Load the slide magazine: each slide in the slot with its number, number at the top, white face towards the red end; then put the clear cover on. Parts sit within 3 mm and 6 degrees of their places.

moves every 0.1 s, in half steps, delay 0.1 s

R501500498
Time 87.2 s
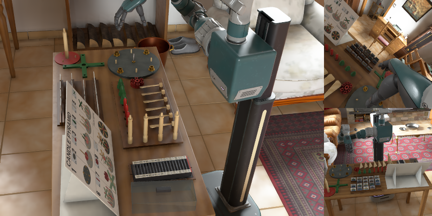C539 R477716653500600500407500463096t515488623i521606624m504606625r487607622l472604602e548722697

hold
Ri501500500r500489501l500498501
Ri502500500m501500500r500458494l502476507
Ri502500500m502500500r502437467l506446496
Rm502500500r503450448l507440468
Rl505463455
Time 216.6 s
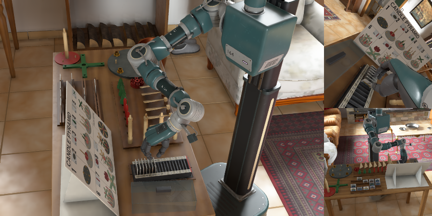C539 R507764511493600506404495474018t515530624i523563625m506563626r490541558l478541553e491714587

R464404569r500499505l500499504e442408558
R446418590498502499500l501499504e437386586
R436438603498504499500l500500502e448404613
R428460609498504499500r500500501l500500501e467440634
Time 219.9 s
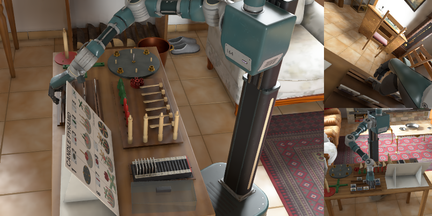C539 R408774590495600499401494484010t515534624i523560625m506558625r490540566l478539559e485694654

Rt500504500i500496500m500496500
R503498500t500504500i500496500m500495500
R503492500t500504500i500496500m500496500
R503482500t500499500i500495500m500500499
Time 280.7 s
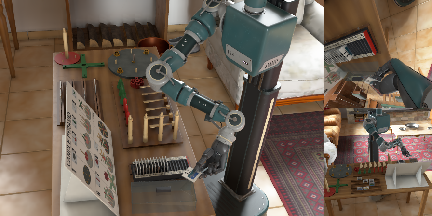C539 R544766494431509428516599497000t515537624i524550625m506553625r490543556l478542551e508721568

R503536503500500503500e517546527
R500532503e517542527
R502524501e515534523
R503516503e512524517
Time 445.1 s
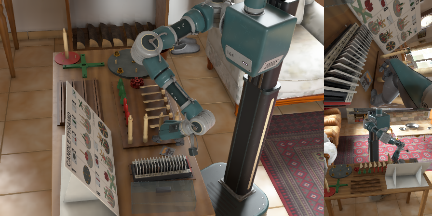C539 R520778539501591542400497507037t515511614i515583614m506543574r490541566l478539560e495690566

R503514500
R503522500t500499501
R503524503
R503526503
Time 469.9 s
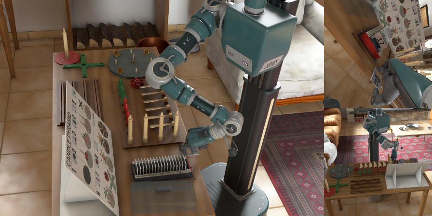C539 R544789543484591538404494473032t514515608i516580610m506544569r490540561l479540555e508714563

R500496500
R500492500
R500482500t500500501m500500501r500500501l500500501e494480492
R500474500t501499501m500500503r500500502l500500502e495470488
R503466500m500500504l500499503e494462485
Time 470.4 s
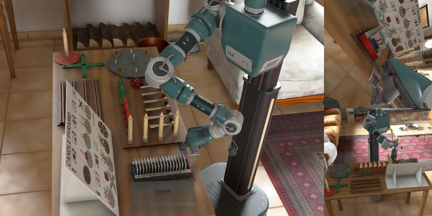C539 R544787543484591538404494473032t514515608i516580610m506544569r490540561l479540555e507713563

R504462501m500500504r500500502l501499503e494462485
R504466501r500500502e496466486
R503474500500500500500r500500502e498474490
R503484500m500500501r500500502l500500501e499484494
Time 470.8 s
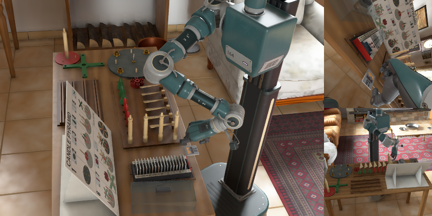C539 R544780543484591538404494473033t515514609i516580610m506544573r490540564l479539559e506705560

R503492500e498488496
R503496500e498496499
hold
hold
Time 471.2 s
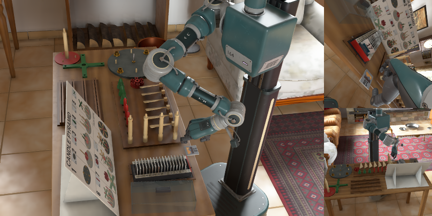C539 R544778543484591538404494473033t515514609i516580610m506544574r490540566l478539560e506703559

R502500501
B499500500
B492504500
B480512500
B466521500
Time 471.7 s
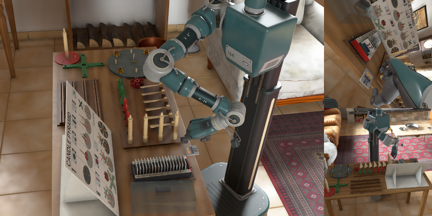C539 R545778543485591538404495473033t515514609i516580610m506544574r490540566l478539560e507703559

B455527500
B450529501
B452527501
B460523500
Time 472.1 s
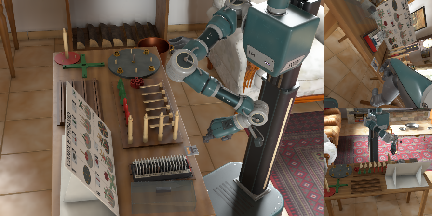C539 R568778546484591538404494473033t515514609i516580610m506544574r490540566l478539560e527703561

B472516500
B487508500
hold
hold
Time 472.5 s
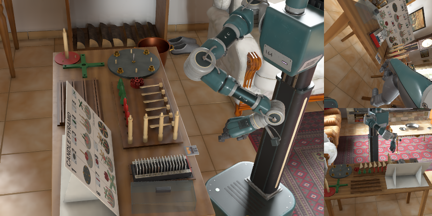C539 R580778547484591538404494473033t515514609i516580610m506544574r490540566l478539560e541703563

hold
hold
hold
hold
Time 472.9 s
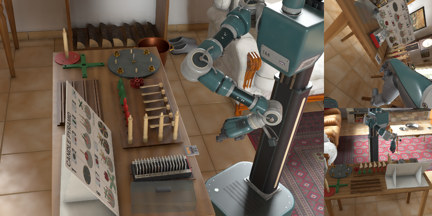C539 R578778547484591538404494473033t515514609i516580610m506544574r490540566l478539560e540703562

hold
hold
Rt500500501i500501501
Rt501497506i500505507m500500508
Rt502489513i502514514m499507528
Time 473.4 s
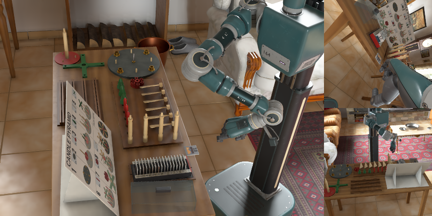C539 R579778547484591538404494473033t515514609i516581611m506544575r490540566l478539560e540703562

Rt501481513i503521512m499534545
Rt499480508i505518506m500557540
Rt500486502m501546521
Rt499494500i505503500m501528503
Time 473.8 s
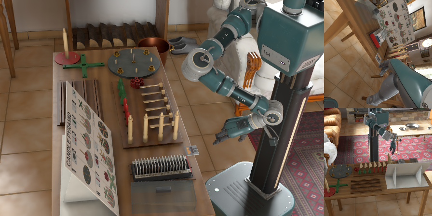C539 R579778547484591538404494473088t516492624i520604624m505586625r490540566l478539560e541703562

Rt499497499m501513499
hold
Rt500503501i501498501m500497500
R498496499506494499500t500509501i500492501m500488500
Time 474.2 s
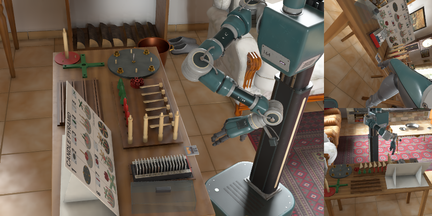C539 R579778547484591538404494473096t515488623i524606624m506605625r490540566l478539560e541703562

R495492496513486500500t500514501i500489501m500488500
R494494495520476501500t500513500i500488500m500488500e502490494
R494496495528466500500t500511500i500489500m500488500e504496495
R493500496537458499500t500512500i500489500m500488500e505496494
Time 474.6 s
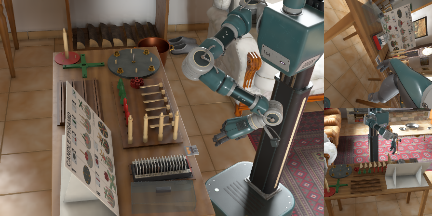C539 R577777546479587545408498461073t515503624i524592625m506590625r490540566l478539560e541701562

R493502496543452502500t500514500i500488500m500488500e509500492
R495504496546448501500t500512500i500489500m500488500e511506493
R497504497545448499500t500510500i500488500m500488500e508508496
R496506499544448500500t500509500i500488500m500495500e504512501
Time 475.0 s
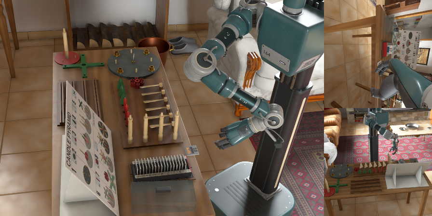C539 R575777546460570559427514433042t515518624i524577626m506574625r490540566l478539560e543702560

R494508501544448500500t500508500i500494500m500495500e503520505
R496508502546448501500t500503500i500495500e501522508
R495508503547448500500m500498500e498524512
R495508503545448499500t500503499i500496499m500497499r500500498l500500498e496524515
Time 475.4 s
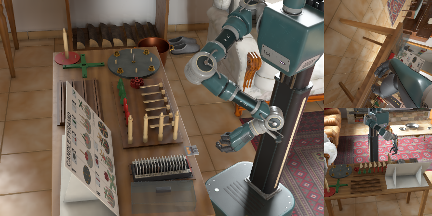C539 R573778546437551559456538419027t515526625i524568626m506567625r490540566l478539560e544705561

R495508503544448500500t500501500i500499500m500499500r501500500l501500500e493526518
R493508505544448500500t500501500r500500501e492526522
R495508506546448501500i500501500r500500501l500500501e490528525
R492508506547448500500e487528528
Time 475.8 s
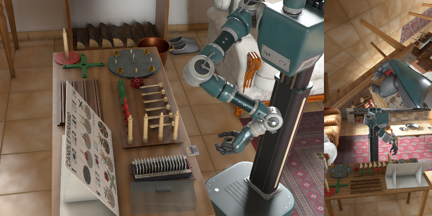C539 R570779546417534545486564425024t515527624i524566626m506566625r490540566l479539559e543711564

R492510506547448500500e486530533
R489508507545448499500e483526536
R489510507544448500500e483522536
R486510507546448501500e483502520
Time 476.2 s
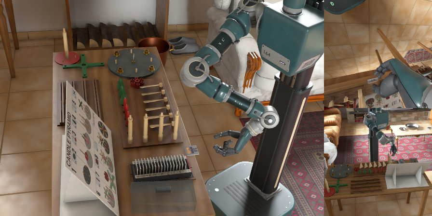C539 R568780546405524520510585449024t515527624i524566625m506566625r490540566l478539560e540716571

R486510507546448501500
R481510505547448500500
R476512504545450499500e476466504
R470516501533464498500e475490524
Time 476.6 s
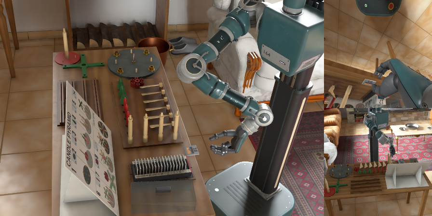C539 R564782546403521490523596485024t515527624i524566625m506566625r490540566l478539560e537714572

R469518500518480500500e475508536
R474516500e482514534
R484508497e490512525
R494504498e493512521
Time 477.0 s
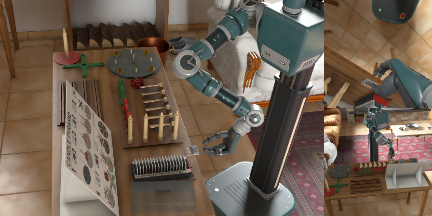C539 R558786545405524479524597500024t515527624i524566625m506566625r490540566l478539560e532714578

Re496514517
R502500501e497514516
Re499514514
hold
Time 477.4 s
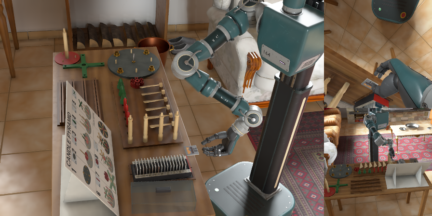C539 R557786545405523479524597500024t515527624i524566625m506566625r490540566l478539560e531717582

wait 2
R501500498
hold
R497502495
R492502491
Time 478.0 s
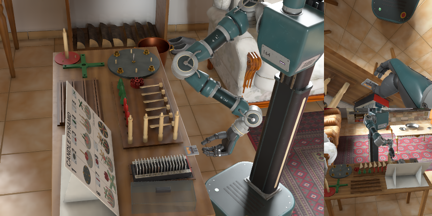C539 R557786545405523479524597500024t515527624i524566625m506566625r490540566l478539560e531718583

R485504490e494500511
R479506493e492504519
R480506496e491508524
R481504497e491506521
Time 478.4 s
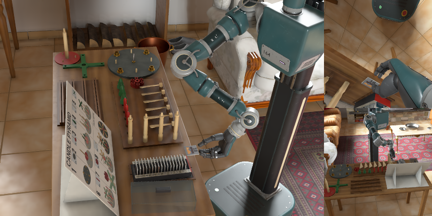C539 R554787543405523479524597500024t515527624i524566625m506566625r490540566l478539560e530718585

R487504497500498500500e493502515
R491502498
R496502499
R498500499
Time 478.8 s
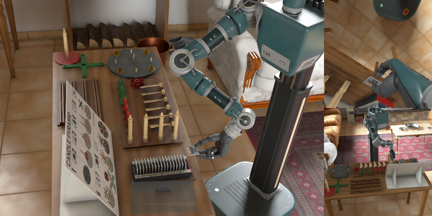C539 R551788543405524479524597500024t515527624i524566625m506566625r490540566l478539560e529718588

R500500500
hold
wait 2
R500500497t500505500i500496500m500495500e501506506
R497500497e500510513
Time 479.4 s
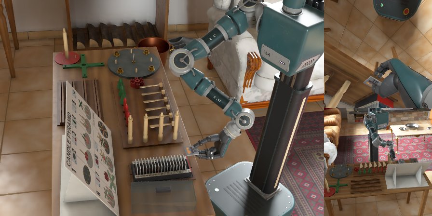C539 R550788543405523479524597500024t515527624i524566625m506566625r490540566l478539560e529718588

Rt500505500i500496500m500495500e500512516
Rt500504500i500496500m500495500
R500500500t500504500i500496500m500495500e501508508
Rt500504500i500495500m500495500
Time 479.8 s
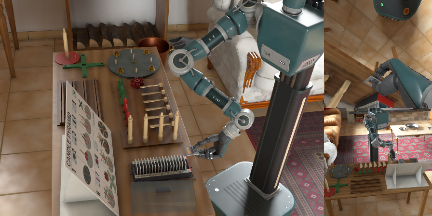C539 R549788542405524479524597500013t515533624i524561625m506560626r490540566l478539560e529720590

Rt500504500i500495500m500495500
R503498500t500504500i500495500m500495500
Rt500505500i500495500m500495500
Rt499500500i500495500m500499500
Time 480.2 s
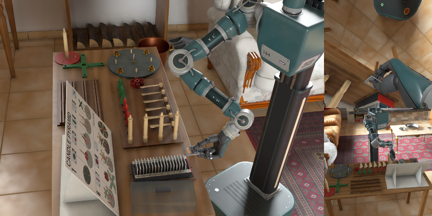C539 R549788542405523479524597500003t515537625i524555625m506554626r490540566l478539560e529721591

Rt500505498i499499499m500498498
Rt501509496i499498498m500496497r500500497l501500497
Rt501510497
Ri499497499m499495498r500500497
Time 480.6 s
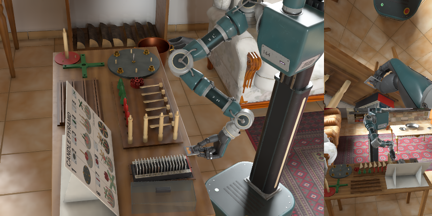C539 R549788542405523479524597500000t515538624i524553625m507553625r490540565l479539559e529721591

Rr500500497l501501497
Rr500500497
Rt501506498i500498499m500496498l500500499
Rt500502499i500499499m500499499r500500501l500499501
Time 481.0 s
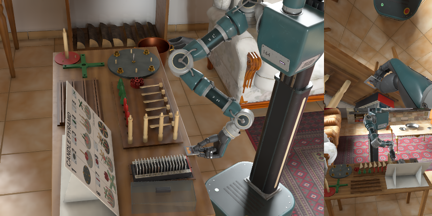C539 R549788542405523479524597500000t515539624i523553625m506553626r490540561l479540555e529721591

Rt500499500i500501500m500501500r500500502
Rt500499500i500502500m500502500l500500502
Rt500498500i500502500m500502500l500500501
Rt500498500i500503500m500502500
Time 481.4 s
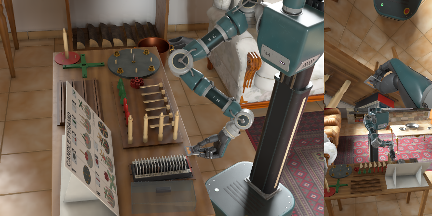C539 R549788542405523479524597500003t515537624i524555625m506555626r490540562l479539557e529721591

Rt500495500i500505500m500506500r500500501
Rt500496500r500500502l500500502
hold
Ri500502501r500500502
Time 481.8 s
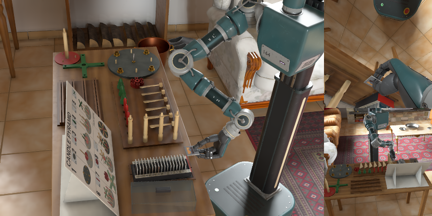C539 R549788542405523479524597500012t515533624i524560625m506561626r490540564l479539558e529721591

Rl500500501
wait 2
Rr500500501
hold
R504500501499500504500
R506500499499500507500
R508500499500500510500
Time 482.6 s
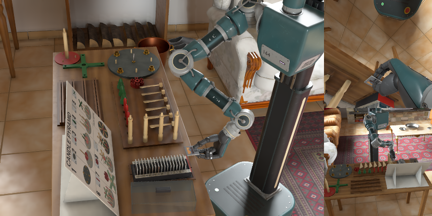C539 R549788542405522479522597499014t515532624i524561626m506561626r490540566l478539559e529721591

R507500501498500509500
R504500501499500507500
R503498500499500504500
hold
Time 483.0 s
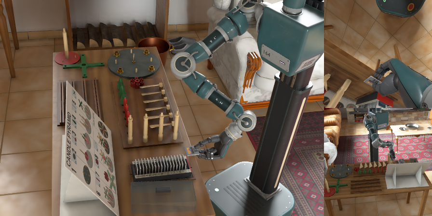C539 R550788542404516479517599499014t515532624i524561626m506561626r490540566l478539559e531722589

R503500500
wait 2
Rt500503500i500496500m500496500
Rt500505500i500494500m500494500
Ri500494499m500494499
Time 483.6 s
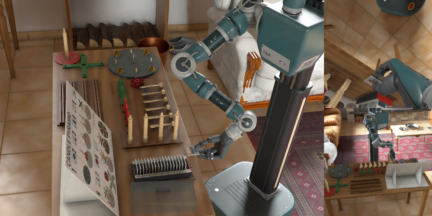C539 R550788542404516479517599498010t515534624i524559626m506559626r490540566l478539559e531723589

Rt500504500i500493499m500494499
Rt500504500i500494500m500494500
Rt500504500i500496500
Rt501504498i499500499m500500499r500500499
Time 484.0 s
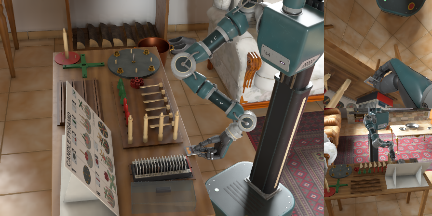C539 R550788542404516478517599498001t515537625i524553626m506553626r490540566l478539559e531723589

Rt501509496i499499498m500499497r500500497l501500498
Rt501509496i499498498m500498497
Rt501508498i499496499m500496498r500500497l501501497
Rr500500497
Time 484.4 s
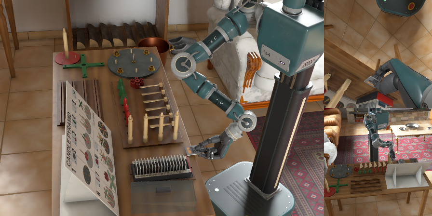C539 R550788542404516479517599498000t515539623i524553625m507554625r491540564l479539557e531723589

Rl500500498
Rr500500497l500500498
hold
Ri499496498r500500497l500501498
hold
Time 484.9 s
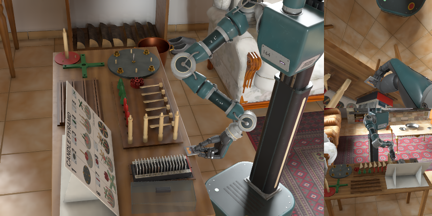C539 R550788542404516479517599498000t515539624i523553626m507553625r491540560l479540554e531723589

Rr499501498l500501498
hold
R503496500
R503492500r500501499l500501499
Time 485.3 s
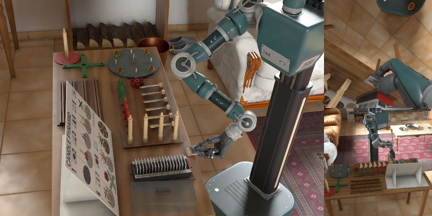C539 R550788542404516479517599498000t515539624i523553625m507553625r490540557l478541552e531723589

R502484501
R500476500
R498462499r500502499
R495452496
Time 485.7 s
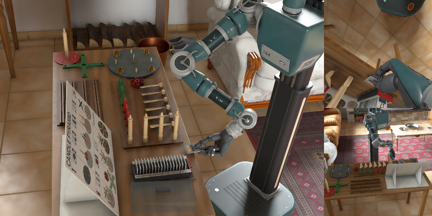C539 R550784543404516478517599498000t515539624i523553625m507553625r490541556l478542551e530721589

R495442493502500494500
R496434489503500484500
R493434484506502471500
R490438481509502461500
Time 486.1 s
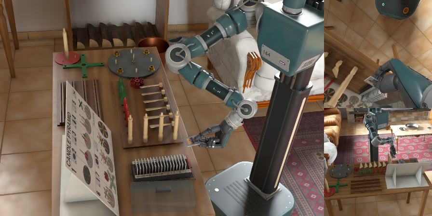C539 R549772541405524478525597500000t515539624i523553625m507553625r490543556l478542551e526715590

R489446478511500455500
R489454478510500454500
R489460478510502454500
R487464479510502454500
